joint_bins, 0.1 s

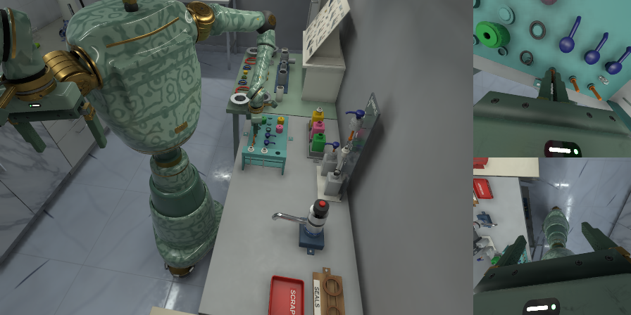R joints 158 78 -118 124 -118 147 -144, 279 -361 522, 0 0 -100, -72 -69 -1, 110. L joints 64 73 -123 118 56 -55 123, 220 365 38, 1 1 -100, 64 -77 -1, 6. Torso joints 457. Base. Camera 782 -453 880, -44 53 -72, 78 63 -1

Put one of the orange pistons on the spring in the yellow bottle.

128 128 128 128 128 128 128 255 131 132 129 132 132 124 125 0 128 128 128 128
